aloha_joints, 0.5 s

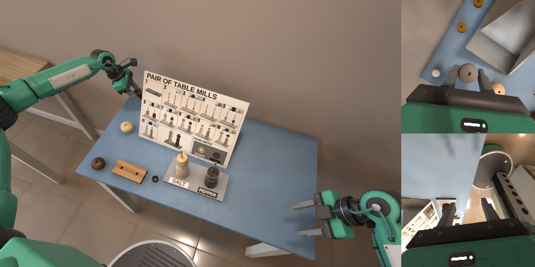R joints 72 71 -64 107 -63 95 -78, 483 -341 182, -22 45 -86, -90 -44 0, 60. L joints 87 58 -92 73 -71 67 -50, 709 417 105, 21 -38 -90, -88 -48 0, 45. Torso joints 578. Base. Camera 242 -109 806, 50 21 -84, 45 -89 4
[1.519, 1.006, -1.605, 1.280, -1.234, 1.177, -0.877, 0.41, 1.251, 1.241, -1.114, 1.864, -1.105, 1.653, -1.363, 0.54, 0.578, 0.000, 0.000, 0.000]

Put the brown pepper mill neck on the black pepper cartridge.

[1.593, 1.132, -1.545, 1.591, -1.190, 1.316, -0.907, 0.27, 1.251, 1.240, -1.114, 1.863, -1.106, 1.653, -1.363, 0.54, 0.578, 0.000, 0.000, 0.000]
